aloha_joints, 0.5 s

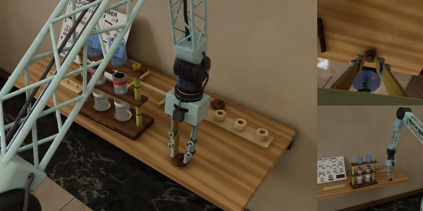R joints 11 52 116 1 18 0, 667 -122 45, -11 2 -99, -21 -98 0, 38. Torso joints 162. Base. Camera -164 -387 957, 72 30 -63, 39 -92 0
[0.191, 0.913, 2.016, 0.009, 0.321, 0.008, 0.22, 0.162, 0.000, 0.000, 0.000]

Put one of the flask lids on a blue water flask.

[0.190, 0.916, 2.018, 0.009, 0.312, 0.009, 0.05, 0.162, 0.000, 0.000, 0.000]
